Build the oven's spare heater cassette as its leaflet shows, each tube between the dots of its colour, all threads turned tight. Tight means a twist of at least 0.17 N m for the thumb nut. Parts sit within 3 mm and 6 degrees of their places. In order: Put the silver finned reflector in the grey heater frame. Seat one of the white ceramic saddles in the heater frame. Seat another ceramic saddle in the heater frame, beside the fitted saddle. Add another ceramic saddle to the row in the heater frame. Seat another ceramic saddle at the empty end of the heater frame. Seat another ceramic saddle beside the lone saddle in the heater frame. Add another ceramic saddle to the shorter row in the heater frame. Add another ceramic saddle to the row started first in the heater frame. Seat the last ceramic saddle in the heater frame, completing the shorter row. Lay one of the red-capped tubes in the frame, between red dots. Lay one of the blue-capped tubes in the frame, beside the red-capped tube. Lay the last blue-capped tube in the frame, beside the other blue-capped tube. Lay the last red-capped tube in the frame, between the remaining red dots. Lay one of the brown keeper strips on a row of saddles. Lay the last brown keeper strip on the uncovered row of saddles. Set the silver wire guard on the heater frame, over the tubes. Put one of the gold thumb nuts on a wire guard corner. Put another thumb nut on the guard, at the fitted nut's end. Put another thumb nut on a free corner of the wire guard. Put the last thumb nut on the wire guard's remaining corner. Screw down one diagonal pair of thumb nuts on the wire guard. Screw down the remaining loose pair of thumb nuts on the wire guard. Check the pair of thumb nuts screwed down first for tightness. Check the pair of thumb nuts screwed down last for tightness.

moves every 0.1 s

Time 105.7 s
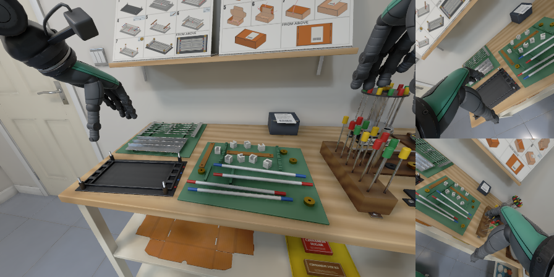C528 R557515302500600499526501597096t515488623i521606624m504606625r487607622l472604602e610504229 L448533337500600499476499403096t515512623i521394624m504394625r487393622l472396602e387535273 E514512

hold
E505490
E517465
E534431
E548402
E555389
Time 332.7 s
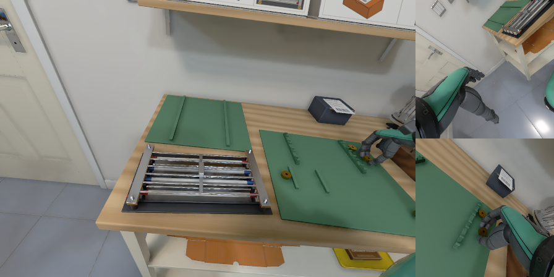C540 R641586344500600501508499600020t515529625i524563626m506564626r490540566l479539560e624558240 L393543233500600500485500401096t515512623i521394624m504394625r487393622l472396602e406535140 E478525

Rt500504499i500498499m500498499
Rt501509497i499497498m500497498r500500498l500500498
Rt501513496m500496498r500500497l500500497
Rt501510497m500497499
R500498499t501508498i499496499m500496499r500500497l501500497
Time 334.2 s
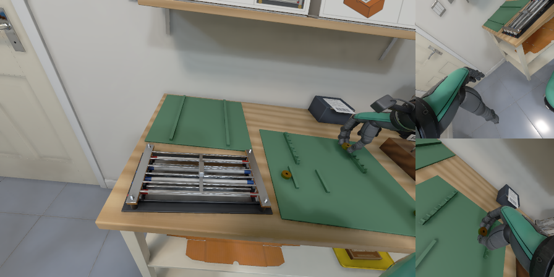C540 R610573342500600501508499600018t515531624i524562625m507564625r490541557l478541552e625556241 L393543233500600500485500401096t515512623i521394624m504394625r487393622l472396602e406535140 E478525

R445499496e501493511
R445500496e501491515
R445499496t501511497r500502499l500501500e501488518
R446501495e501484520
R446500496e499482526
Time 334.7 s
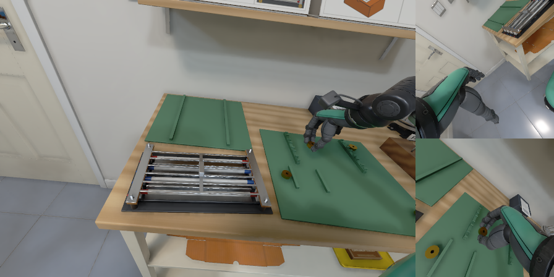C540 R582573340501600501508499600018t515531624i523563625m506564625r490543556l478542551e625551248 L393543233500600500485500401096t515512623i521394624m504394625r487393622l472396602e406535140 E478525

R446500496e497480530
R446500496
R446499496
R446500496
R449500497
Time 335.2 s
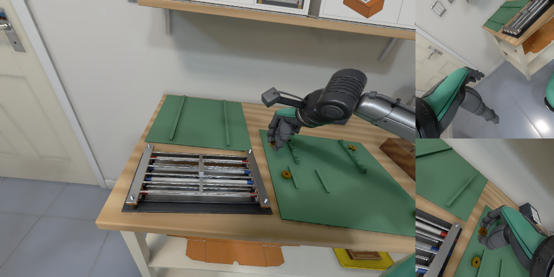C540 R554573339501600501508499600017t515531624i523563625m506564625r490543555l478542551e622537267 L393543233500600500485500401096t515512623i521394624m504394625r487393622l472396602e406535140 E478525

R460500497
R473500498
R486499499
R494499500
hold
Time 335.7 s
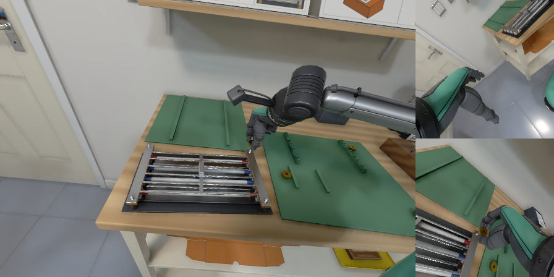C540 R541573338500600501508499600017t515531624i523563625m506564625r490543555l478542551e616529277 L393543233500600500485500401096t515512623i521394624m504394625r487393622l472396602e406535140 E478525

R500500500
hold
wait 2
R499499498501500500500
R498498496
R499500497
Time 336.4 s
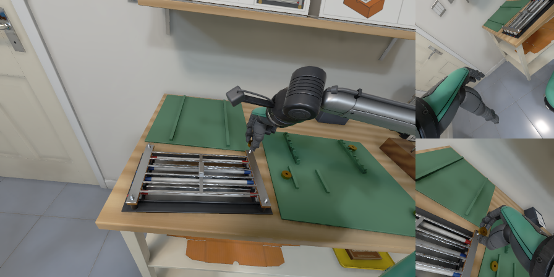C540 R540573337500600502508498600017t515531624i523563625m506564625r490543555l478542551e616529277 L393543233500600500485500401096t515512623i521394624m504394625r487393622l472396602e406535140 E478525

R500503499
R500505500t500511497i499494498
R500504500
R500502500
R500502500
